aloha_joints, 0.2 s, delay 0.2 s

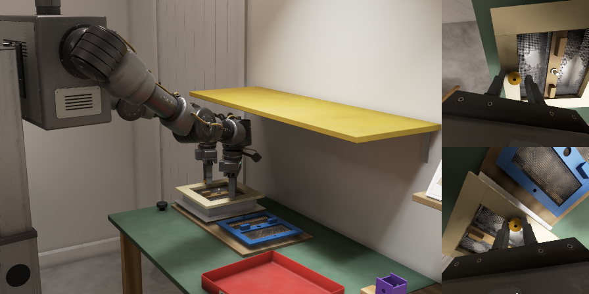R joints 50 -9 -19 32 -50 -78 -66, 618 -55 858, 0 0 -100, -71 -70 0, 25. L joints 52 -4 -17 30 -53 -76 -138, 637 119 860, 0 0 -100, -40 -92 0, 41. Torso joints 877. Base. Camera -462 -1445 1456, 58 78 -24, 80 -60 0
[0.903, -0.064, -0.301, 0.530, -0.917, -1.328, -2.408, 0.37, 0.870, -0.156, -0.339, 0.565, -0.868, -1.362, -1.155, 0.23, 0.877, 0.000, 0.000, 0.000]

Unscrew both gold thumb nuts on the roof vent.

[0.904, -0.065, -0.301, 0.528, -0.915, -1.327, -2.409, 0.01, 0.870, -0.156, -0.339, 0.564, -0.866, -1.360, -1.156, 0.37, 0.877, 0.000, 0.000, 0.000]
